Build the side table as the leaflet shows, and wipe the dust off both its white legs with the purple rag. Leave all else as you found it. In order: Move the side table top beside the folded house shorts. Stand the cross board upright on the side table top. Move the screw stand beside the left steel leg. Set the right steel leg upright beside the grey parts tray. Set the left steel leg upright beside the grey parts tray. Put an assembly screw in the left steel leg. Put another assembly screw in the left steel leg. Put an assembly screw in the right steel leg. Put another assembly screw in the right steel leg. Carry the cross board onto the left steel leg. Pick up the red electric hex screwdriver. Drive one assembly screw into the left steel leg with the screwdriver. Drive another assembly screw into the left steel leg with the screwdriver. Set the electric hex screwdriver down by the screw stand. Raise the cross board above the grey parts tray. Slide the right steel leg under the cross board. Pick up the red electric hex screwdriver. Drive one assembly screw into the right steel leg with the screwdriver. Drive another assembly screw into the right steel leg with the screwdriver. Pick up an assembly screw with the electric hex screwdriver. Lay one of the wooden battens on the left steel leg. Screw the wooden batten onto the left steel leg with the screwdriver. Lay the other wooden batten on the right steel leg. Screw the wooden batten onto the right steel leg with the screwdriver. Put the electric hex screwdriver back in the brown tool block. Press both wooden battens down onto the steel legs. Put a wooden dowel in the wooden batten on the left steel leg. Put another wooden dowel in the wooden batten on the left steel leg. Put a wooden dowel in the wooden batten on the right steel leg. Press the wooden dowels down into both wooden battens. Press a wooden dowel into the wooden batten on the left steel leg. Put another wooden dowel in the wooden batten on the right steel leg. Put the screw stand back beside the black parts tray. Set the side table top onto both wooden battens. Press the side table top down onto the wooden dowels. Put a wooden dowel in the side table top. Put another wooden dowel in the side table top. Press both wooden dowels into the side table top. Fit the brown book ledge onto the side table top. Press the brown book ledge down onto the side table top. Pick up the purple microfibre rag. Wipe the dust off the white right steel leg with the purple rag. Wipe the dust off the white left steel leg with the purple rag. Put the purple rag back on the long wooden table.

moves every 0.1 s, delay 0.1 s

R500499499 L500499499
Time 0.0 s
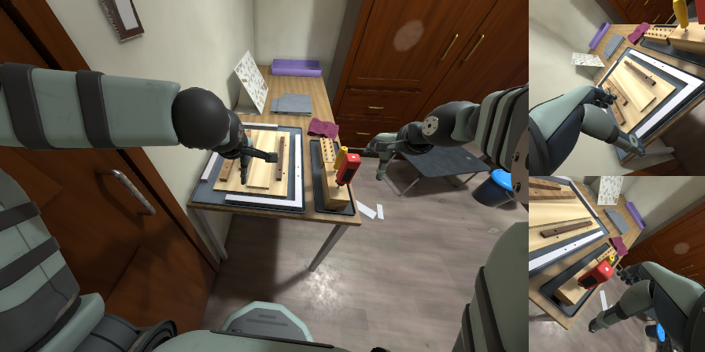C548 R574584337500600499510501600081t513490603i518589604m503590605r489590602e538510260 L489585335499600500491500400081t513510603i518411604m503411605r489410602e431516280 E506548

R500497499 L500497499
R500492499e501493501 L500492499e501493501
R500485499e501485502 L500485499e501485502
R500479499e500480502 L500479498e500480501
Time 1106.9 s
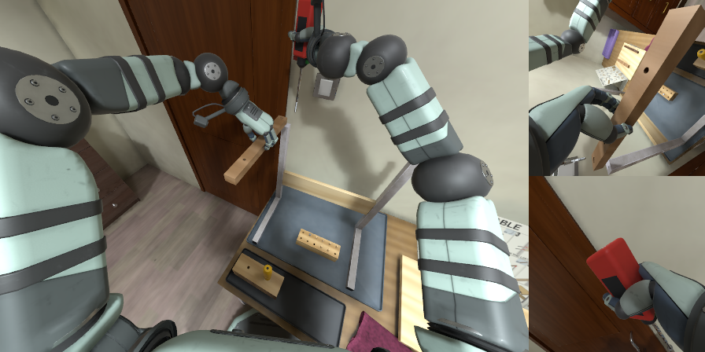C548 R519525393429510570570496571006t517528600i517550602m504543601r490551601e577556298 L500578350512596526411499545023t511481604i519446605m505445605r492464547e446521289 E506548

L510507516501498499500
L509507515
L508507513501499499500
L507507510
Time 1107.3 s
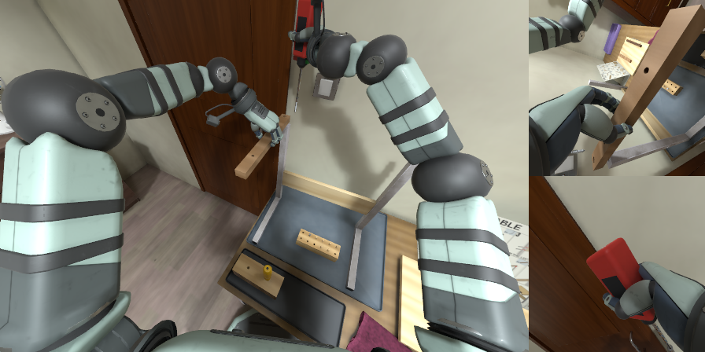C548 R519525393429510570570496571006t517528600i517550602m504543601r490551601e577556298 L504581358513595527409500542023t511481604i519446605m505445605r492464547e448527296 E506548

L505507507
Rt503534481m500495498 L503506504
L501503501
L500501499500499500500
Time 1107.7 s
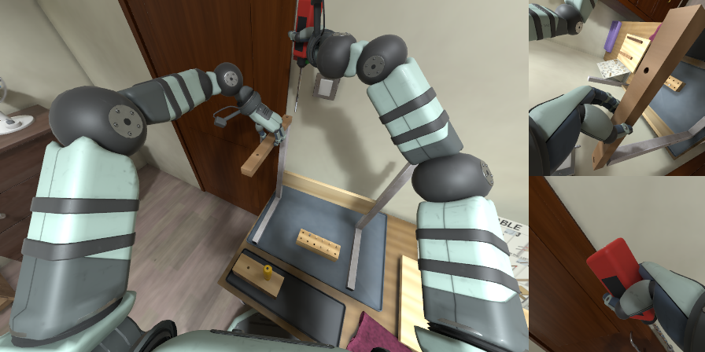C548 R519525393429510570570496571006t517528600i517550602m504543601r490551601e577556298 L507584362513595527409501542023t511481604i519446605m505445605r492464547e450533300 E506548

L500500498
hold
hold
hold
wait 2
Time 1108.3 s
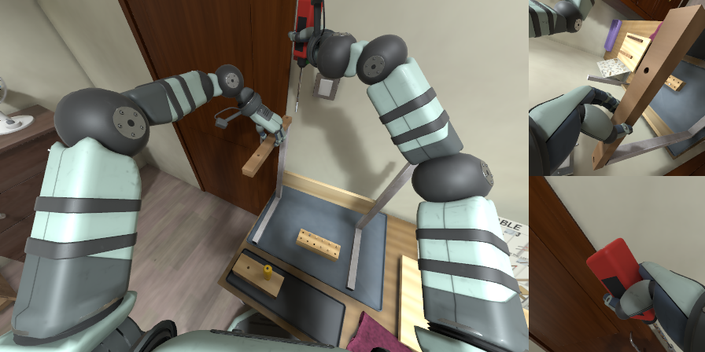C548 R519525393429510570570496571006t516528600i517550602m505543601r490551601e577556298 L507585363513595527409501541023t511481604i519446605m505445605r492464547e450533300 E506548

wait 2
Lt509452472m499525485
L498498497
hold
L499498498
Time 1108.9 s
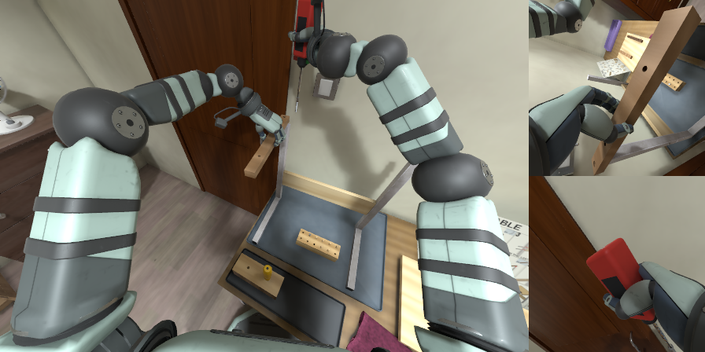C548 R519525393429510570570496571006t516528600i517550602m505543601r490551601e577556298 L507585363513595527409501541023t513481604i519445605m504446605r492464547e450533300 E506548

hold
Lm500523487
hold
hold
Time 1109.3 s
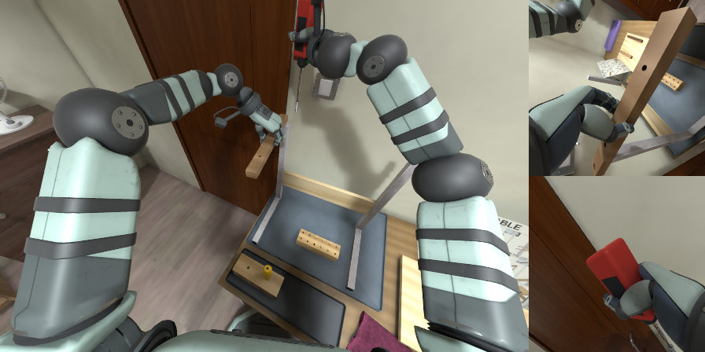C548 R519525393429510570570496571006t516528600i517550602m505543601r490551601e577556298 L507585363513595527409501541023t514481604i519445605m505446605r492464547e450533300 E506548

L500499497500501500500t505452472
hold
Rt505534481m500495497 L500500497500501501500
L500501497500502501500
